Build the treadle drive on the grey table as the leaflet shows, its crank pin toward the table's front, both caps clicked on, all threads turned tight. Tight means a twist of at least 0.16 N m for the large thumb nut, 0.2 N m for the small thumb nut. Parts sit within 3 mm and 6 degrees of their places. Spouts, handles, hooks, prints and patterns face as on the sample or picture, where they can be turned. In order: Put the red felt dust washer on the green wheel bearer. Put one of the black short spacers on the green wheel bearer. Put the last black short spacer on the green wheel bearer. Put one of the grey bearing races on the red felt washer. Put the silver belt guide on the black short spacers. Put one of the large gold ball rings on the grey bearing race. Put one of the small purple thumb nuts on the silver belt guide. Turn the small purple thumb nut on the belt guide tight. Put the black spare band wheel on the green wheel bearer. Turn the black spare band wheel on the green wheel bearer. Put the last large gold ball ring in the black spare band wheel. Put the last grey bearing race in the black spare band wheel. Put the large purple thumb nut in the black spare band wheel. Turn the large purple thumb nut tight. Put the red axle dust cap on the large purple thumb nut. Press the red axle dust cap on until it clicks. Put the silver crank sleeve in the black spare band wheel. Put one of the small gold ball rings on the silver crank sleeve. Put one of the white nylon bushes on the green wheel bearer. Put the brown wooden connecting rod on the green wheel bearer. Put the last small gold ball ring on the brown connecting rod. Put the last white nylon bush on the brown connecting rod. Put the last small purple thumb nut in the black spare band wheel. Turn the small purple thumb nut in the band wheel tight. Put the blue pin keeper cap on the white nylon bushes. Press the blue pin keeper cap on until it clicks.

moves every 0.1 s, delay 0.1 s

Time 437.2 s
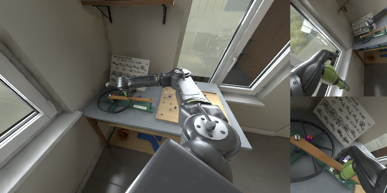C542 R469623384500600498513501599035t515522624i523571625m506571625r490540565l479539559e542563351 L420528210490596525535527410096t515512623i521394624m504394625r487393622l472396602e401546138 E452542

R501486500t501510498i500496499m500496499r500500498l500501499e500491501
R503482500t500504500i500498500m500498500r499500500l500501500
R507484502t501510498i500495499m500495499r500500498l500500498
R516490507t499496501i500501501m500501501r500500501l500500501
R527495512
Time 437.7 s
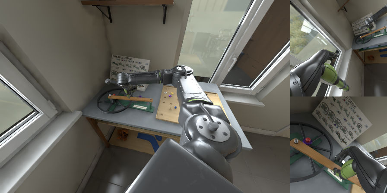C542 R471617385500600499513501599025t515529624i523568625m506568625r490540565l479540559e544559352 L420528210490596525535527410096t515512623i521394624m504394625r487393622l472396602e401545138 E452542

R536498517
R543499520
R547499522
R549499522501500500500t500499500
R548499522
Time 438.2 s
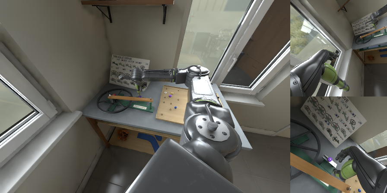C542 R493616396500600499513501599030t515525624i523570626m506569626r490540566l479539560e565558346 L420528210490596525535527410096t515512623i521394624m504394625r487393622l472396602e401546138 E452542

R548499522
R548499522
R547499522
R547499522
R547499522
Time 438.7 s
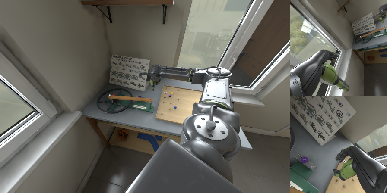C542 R516616407500600499513501599031t515524624i523570626m506569626r490540566l479539560e577556339 L420528210490596525535527410096t515512623i521394624m504394625r487393622l472396602e401546138 E452542

R547499522501500500500
R547499521
R547501521
R547505522
R542515520
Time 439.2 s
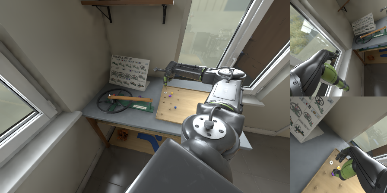C542 R542616420499600500513501599031t515524624i523570626m506569626r490540566l479539560e584554334 L420528210490596525535527410096t515512623i521394624m504394625r487393622l472396602e401546138 E452542

R535527516501500499500
R526534512
R516537508
R507533504
R502524501
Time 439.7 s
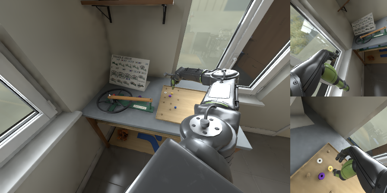C542 R560632428500600500513500599031t515524624i523570626m506569626r490540566l479539560e580557336 L420528210490596525535527410096t515512623i521394624m504394625r487393622l472396602e401546138 E452542

R500513499
R499505499
hold
R499498499
hold
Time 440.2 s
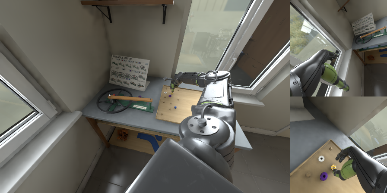C542 R560640429500600500513500599031t515524624i523570626m506569626r490540566l479539560e578559338 L420528210490596525535527410096t515512623i521394624m504394625r487393622l472396602e401546138 E452542

hold
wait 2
R498498500
hold
R498498499
hold
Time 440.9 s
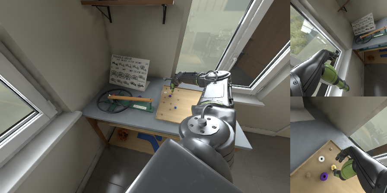C542 R560639429500600500513500599031t515524624i523570626m506569626r490540566l479539560e578559338 L420528210490596525535527410096t515512623i521394624m504394625r487393622l472396602e401545138 E452542

hold
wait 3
R502507498
R504514496500499500500
R503517497
R501516499
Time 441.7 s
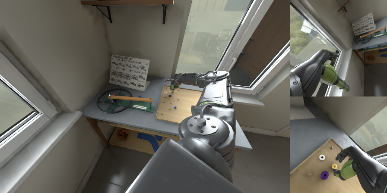C542 R561644428500600500512500599031t515524624i523570626m506569626r490540566l479539560e577560338 L420528210490596525535527410096t515512623i521394624m504394625r487393622l472396602e401546138 E452542

R499513499
R499509499
hold
R499502499
hold
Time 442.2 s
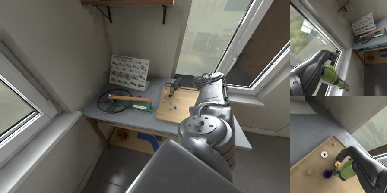C542 R561648428499600500512500599031t515524624i523570626m506569626r490540566l479539560e575562340 L420528210490596525535527410096t515512623i521394624m504394625r487393622l472396602e401546139 E452542

Ri501500500
hold
R499499499
R499495499t501499501
hold
hold
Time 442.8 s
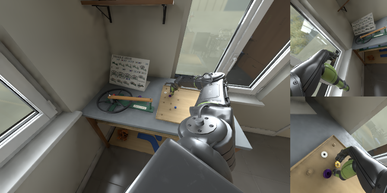C542 R561648427500600500512500599032t515523625i524570626m506569626r490540566l479539560e576561339 L420528210490596525535527410096t515512623i521394624m504394625r487393622l472396602e401545138 E452542

Rt500501500i499500500
hold
Rt500508500i500494500m500494500
Ri500494500
Ri500494500m500494500
Rt500507499i500494499m500494499
Rt499502499i500494499m500499499
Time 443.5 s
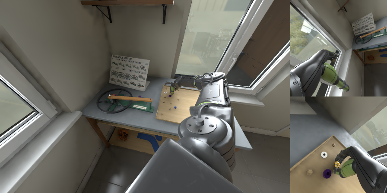C542 R561648427500600500512500599019t516530625i524564626m506564626r490540566l479539560e576561339 L420528210490596525535527410096t515512623i521394624m504394625r487393622l472396602e401545138 E452542

Rt500504499i500499500m500498499
Rt500508498i499498500m500497499r500500499l500500499
Rt501513496i499497498m500495498r500500497l500500497
Rt501511497i499496498l501500497
Rt501509497r500500497
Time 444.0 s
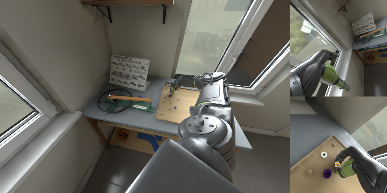C542 R561648427500600500512500599017t515531625i524563626m506563626r490540565l478540558e576561339 L420528210490596525535527410096t515512623i521394624m504394625r487393622l472396602e401545138 E452542

Ri499495499r500500497l501501498
Rl500500498
Rt500509498r500500497l500500498
R499498500t500510498r500500497l500500498
R499495500i499495499l500501498
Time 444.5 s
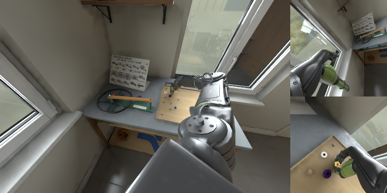C542 R561648427500600500512500599017t516532624i524563625m506563625r490540560l479540555e576561339 L420528210490596525535527410096t515512623i521394624m504394625r487393622l472396602e401546138 E452542

R499492499m500495498r500501497l500501498
R500485499i499494498l500501498
R500478499t500511497
R498467499r499501499l500501499
R496459498
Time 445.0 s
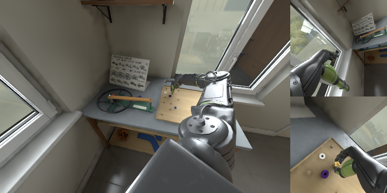C542 R561641427500600500512500599016t516532625i524562625m506563625r490541557l478541552e578559337 L420528210490596525535527410096t515512623i521394624m504394625r487393622l472396602e401545138 E452542

R487460496
R477467494r500502499
R469478492500496500500t501512496m500494498
R465488490499491500500
R457493488499490500500
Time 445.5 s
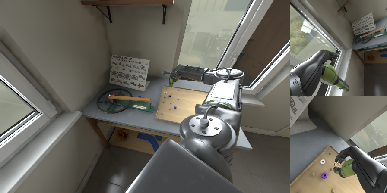C542 R551623424500600500508500600016t516532625i524563625m506563625r490543556l478542551e583554334 L420528210490596525535527410096t515512623i521394624m504394625r487393622l472396602e401545138 E452542

R450495486500490500500
R448494486500491500500
R449494485500491500500
R447494485500491501500
R448494486499491501500
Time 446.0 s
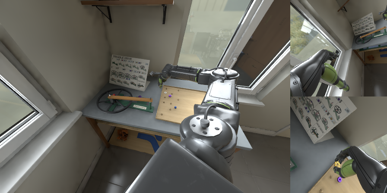C542 R524620417500600501489499599016t516532624i524563625m506563625r490543556l478542551e578556338 L420528210490596525535527410096t515512623i521394624m504394625r487393622l472396602e401545138 E452542

R448494486499491500500
R449494485500491500500e480503513
R449494485500491500500e478502512
R449493485500491500500e475502513
R449495485500491500500
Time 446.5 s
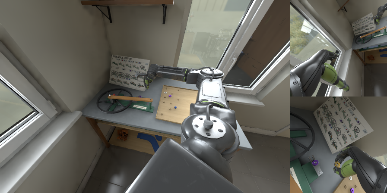C542 R496617408500600500472500596016t516532624i524563625m506563625r490543556l478542551e566559345 L420528210490596525535527410096t515512623i521394624m504394625r487393622l472396602e401546138 E452542

R449494486500491500500
R449494486500491500500
R449493485500491501500
R449493485500491501500
R449494485500491500500
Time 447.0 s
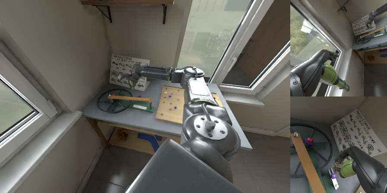C542 R468614400500600500456500590016t516532624i524563625m506563625r490543556l478542551e549561350 L420528210490596525535527410096t515512623i521394624m504394625r487393622l472396602e401545138 E452542

R449494485500491500500
R451493485500491500500e460499504
R454494486500492500500e464497501
R460494488501493501500
R470496491501494501500
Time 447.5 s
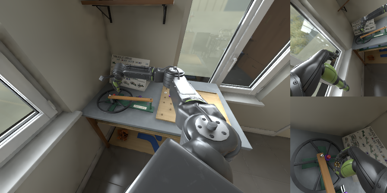C542 R443611393501600500443501582016t516532624i524563625m506563625r490543556l478542551e532561352 L420528210490596525535527410096t515512623i521394624m504394625r487393622l472396602e401546138 E452542

R481497494500496500500
R491497496
hold
hold
hold
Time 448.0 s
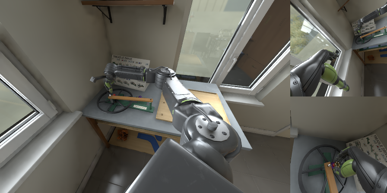C542 R434610390501600500438500578016t516532624i524563625m506563625r490543556l478542551e524562352 L420529210490596525535527410096t515512623i521394624m504394625r487393622l472396602e402546138 E452542

hold
hold
R503500500
hold
hold
hold
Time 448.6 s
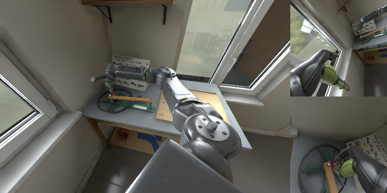C542 R434610390500600500438500578016t516532624i524563625m506563625r490543556l478542551e524562352 L420529210490596525535527410096t515512623i521394624m504394625r487393622l472396602e402546138 E452542

hold
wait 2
R498502496501500501500
R495505492
R495507491501500502500
R496506492502500502500
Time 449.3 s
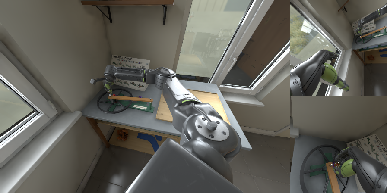C542 R432613388499600501438498578016t516532624i524563625m506563625r490543556l478542551e524563351 L420529210490596525535527410096t515512623i521394624m504394625r487393622l472396602e402546138 E452542

R498506495
R499507499
R500505501
R501502502
R502499502
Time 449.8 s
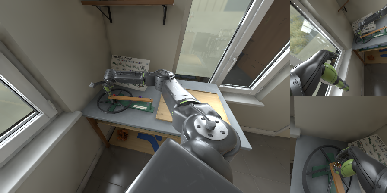C542 R431616387498600502438497578016t516532624i524563625m506563625r490543556l478542551e523565351 L420529210490596525535527410096t515512623i521394624m504394625r487393622l472396602e402546138 E452542

R503499501
hold
R502500499
hold
R500500499
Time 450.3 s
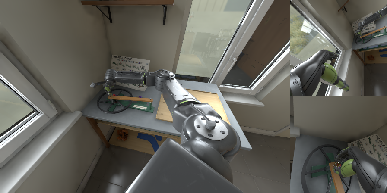C542 R432616387498600502438497578016t516532624i524563625m506563625r490543556l478542551e524565351 L420529210490596525535527410096t515512623i521394624m504394625r487393622l472396602e402546138 E452542

hold
R499499499
R500499500t500511497i499493498
R500499501
R501499501
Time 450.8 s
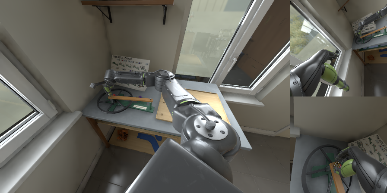C542 R431617387498600502438497578016t516532624i524563625m506563625r490543556l478542551e523565351 L420529210490596525535527410096t515512623i521394624m504394625r487393622l472396602e402546138 E452542

hold
R502500500
hold
R502500499
R501501498
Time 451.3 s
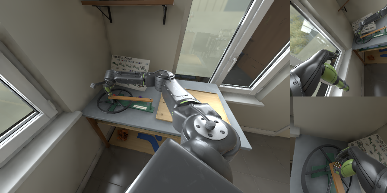C542 R431617387498600502438497578016t516532624i524562625m506563625r490543556l478542551e523565351 L420529210490596525535527410096t515512623i521394624m504394625r487393622l472396602e402546138 E452542

hold
hold
hold
R501501499
R501504500
R501505500
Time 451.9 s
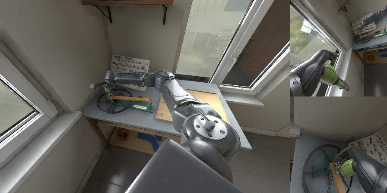C542 R431618387498600502438497578016t516532624i524562625m506563625r490543556l478542551e523566351 L420529210490596525535527410096t515512623i521394624m504394625r487393622l472396602e402546138 E452542

R501504500
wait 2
R501499499
hold
Rt500509498i499495499m500496499
Rt500503500i500498500m500499500
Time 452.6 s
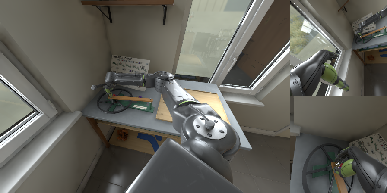C542 R431620387498600502438497578016t516532624i524562625m506563625r490543556l478542551e523567351 L420529210490596525535527410096t515512623i521394624m504394625r487393622l472396602e402546138 E452542

Rt500499500i500501500m500501500
Rt500497500i500503500m500503500
Rt500495499i500505499m500505499
Rt500492500i500509500m500508500r500498504l501498503
Rt500494500i500506500m500505500l500499503
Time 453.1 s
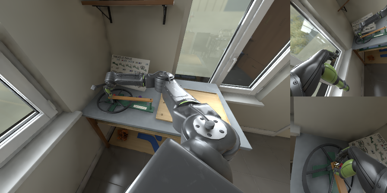C542 R431620387498600502438497578024t516528624i524566625m506567625r490543556l478542551e523567351 L420529210490596525535527410096t515512623i521394624m504394625r487393622l472396602e402546138 E452542

Rr500498507l501498505
Rr500500504l500499503
Rr500500503
Rr500500502l500500502
Ri499500500r500500502
R501497500r500500502
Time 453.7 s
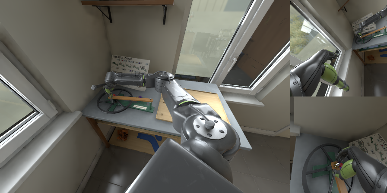C542 R431620387498600502438497578034t515523625i524571625m506571625r490541564l478540558e523567351 L420529210490596525535527410096t515512623i521394624m504394625r487393622l472396602e402546138 E452542

R501490500r500500502l501500502
R501483500
R501480499r500499501
R501482500e502490501
R501489500
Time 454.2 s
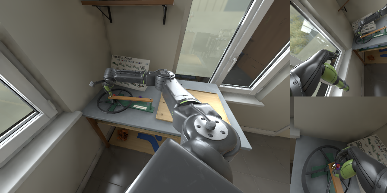C542 R431612387498600502438497578034t515523625i523571625m506571625r490540566l479539559e524563351 L420529210490596525535527410096t515512623i521394624m504394625r487393622l472396602e402546138 E452542

hold
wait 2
Rt499499500i500502501m500499500
Rt499492501i499510502m500492496
Rt499480501i496522501m499476477
Rt500471499i494527499m500475461
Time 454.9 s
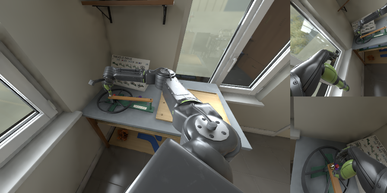C542 R431612387498600502438497578038t515519625i523577627m506566623r490540566l479539559e524563351 L420529210490596525535527410096t515512623i521394624m504394625r487393622l472396602e402546138 E452542

Rt501473498i495524497m500484460
Ri495514497m501495475
Rm501498489
Rt500497499m500499494
Rm500500495
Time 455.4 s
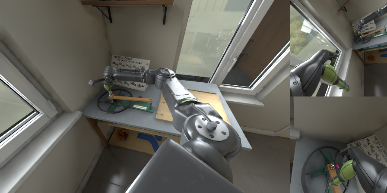C542 R431612387498600502438497578071t515488623i515605624m506543577r490540566l479539559e524563351 L420529210490596525535527410096t515512623i521394624m504394625r487393622l472396602e402546138 E452542

Rt500506501i500497501
R508498503500501500500t500516501i500488502
R517499506500503500500t500516498i500488501
R530499510499506500500t500513494i500490500
R541499514499509500500t500511487
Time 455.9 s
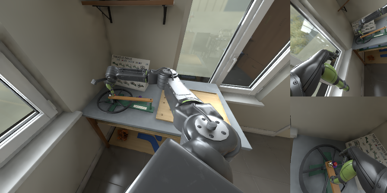C542 R438612390498600502442497581048t516505622i515591626m506544574r490540566l479539559e530563352 L420529210490596525535527410096t515512623i521394624m504394625r487393622l472396602e402546138 E452542

R547499517500511500500t501511485i500493489
R549499518500511500500t501512488i500489483
R551499519499511500500t500506493i501489483e535495497
R552499519499511500500i501490491e536492495
R552499518500512500500t500503499i500500501
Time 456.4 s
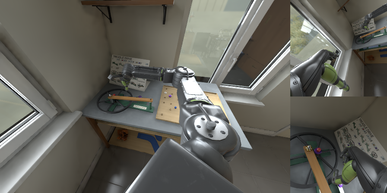C542 R465611400498600502460498592027t516519606i516577608m506544574r490540566l479539559e549560351 L420528210490596525535527410096t515512623i521394624m504394625r487393622l472396602e401546138 E452542

R552499518500512500500t501511498i501494500m500500498r500500498l500500499
R551499518499511499500t500502500i500497498m500500501r500500501l500499500
R551499518499511499500t500506499i502487494m500500499r500500499l500500499
R551499519500511500500t499496501i500497499m500500501r500500501l500500501
R551499519500511500500t500503499i501493498m500500498r500501498l500500499
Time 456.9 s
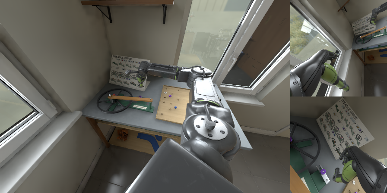C542 R490611410499600501479499598016t516525605i517568606m506544574r490540565l479539559e561559347 L420528210490596525535527410096t515512623i521394624m504394625r487393622l472396602e401545138 E452542

R551499518500512499500t500497501i499504502m500500501r500500501l500500501
R551499518500512499500
R548499517499513500500
R543499516499514500500
R538501514500516499500i500501500
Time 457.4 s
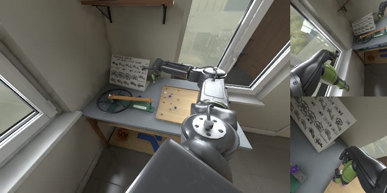C542 R518612420499600500503500600020t516522606i517571608m506543574r490540566l478539560e572557342 L420528210490596525535527410096t515512623i521394624m504394625r487393622l472396602e401546138 E452542

R534504512500517499500
R537512513500512499500
R540521514
R538531513
R529539510
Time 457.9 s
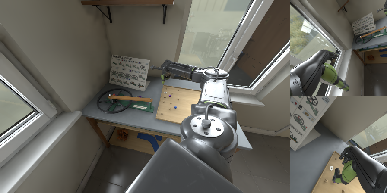C542 R539619428500600499523501597020t516522606i517572608m506544574r490540566l478539560e574558341 L420528210490596525535527410096t515512623i521394624m504394625r487393622l472396602e401546138 E452542

R519543507
R510542503e489509506
R504533501
R500522500
R500512499
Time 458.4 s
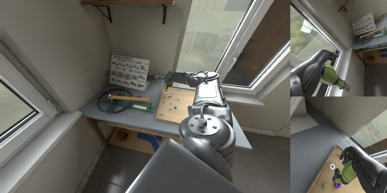C542 R546641431500600499523501597020t516522606i517572608m506544574r490540566l478539560e570562342 L420528210490596525535527410096t515512623i521394624m504394625r487393622l472396602e401546138 E452542

hold
hold
hold
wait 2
R498498499
hold
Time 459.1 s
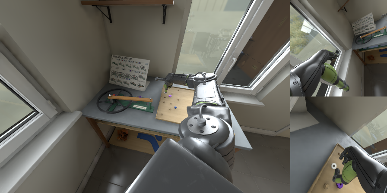C542 R546643431500600499523501597020t516522606i517572608m506544574r490540566l478539560e569564343 L420528210490596525535527410096t515512623i521394624m504394625r487393622l472396602e401546138 E452542

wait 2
R499499500
hold
Re498494501
hold
Re498493501
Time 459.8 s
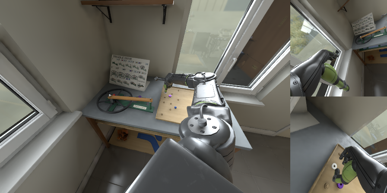C542 R546643431500600500523501597020t516522606i517572608m506544574r490540566l478539560e568562343 L420528210490596525535527410096t515512623i521394624m504394625r487393622l472396602e401546138 E452542

hold
Re497493502
hold
hold
hold
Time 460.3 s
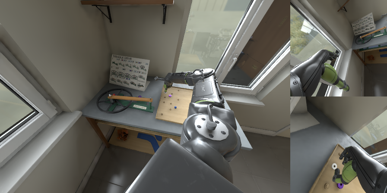C542 R546643431500600499523501597020t516522606i517572608m506544574r490540566l478539560e567560344 L420528210490596525535527410096t515512623i521394624m504394625r487393622l472396602e401545139 E452542

hold
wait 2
R501506499501500500500
R503514498
R502518499
R500517500
